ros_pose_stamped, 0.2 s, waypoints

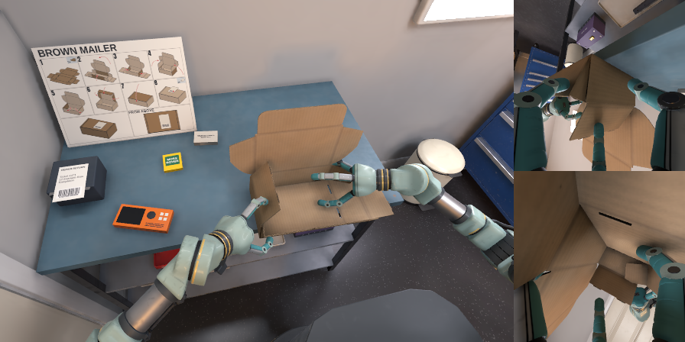R 561 -51 867, 38 86 -35, -90 43 5, 120, tips 0 -68 147, 59 34 147, -59 34 147. L 468 161 878, 51 -63 -59, 41 78 -48, 96, tips 0 55 147, 49 -28 146, -48 -29 146. Base. Camera 157 260 1544, 57 -16 -81, -22 -97 4
right_pose: {position: {x: 0.5611, y: -0.0509, z: 0.8667}, orientation: {x: -0.427, y: 0.701, z: 0.323, w: 0.471}}
right_gripper: {position: 0.1198}
right_thumb: {thumb_x: 0.0000, thumb_y: -0.0680, thumb_z: 0.1468}
right_index: {index_x: 0.0586, index_y: 0.0336, index_z: 0.1466}
right_middle: {middle_x: -0.0589, middle_y: 0.0341, middle_z: 0.1471}
left_pose: {position: {x: 0.4684, y: 0.1612, z: 0.8777}, orientation: {x: 0.118, y: 0.884, z: -0.313, w: 0.328}}
left_gripper: {position: 0.0957}
left_thumb: {thumb_x: 0.0000, thumb_y: 0.0550, thumb_z: 0.1470}
left_index: {index_x: 0.0493, index_y: -0.0280, index_z: 0.1463}
left_middle: {middle_x: -0.0478, middle_y: -0.0287, middle_z: 0.1458}
base: {forward: 0.0000, left: 0.0000, turn_left: 0.000}

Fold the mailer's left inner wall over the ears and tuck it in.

right_pose: {position: {x: 0.5607, y: -0.0517, z: 0.8496}, orientation: {x: -0.436, y: 0.699, z: 0.312, w: 0.473}}
right_gripper: {position: 0.1417}
right_thumb: {thumb_x: 0.0000, thumb_y: -0.0657, thumb_z: 0.1471}
right_index: {index_x: 0.0987, index_y: 0.0366, index_z: 0.1296}
right_middle: {middle_x: -0.0592, middle_y: 0.0343, middle_z: 0.1470}
left_pose: {position: {x: 0.4854, y: 0.1524, z: 0.8795}, orientation: {x: 0.132, y: 0.938, z: -0.198, w: 0.253}}
left_gripper: {position: 0.0953}
left_thumb: {thumb_x: 0.0000, thumb_y: 0.0552, thumb_z: 0.1470}
left_index: {index_x: 0.0479, index_y: -0.0276, index_z: 0.1464}
left_middle: {middle_x: -0.0477, middle_y: -0.0295, middle_z: 0.1469}
base: {forward: 0.0000, left: -0.0001, turn_left: 0.000}
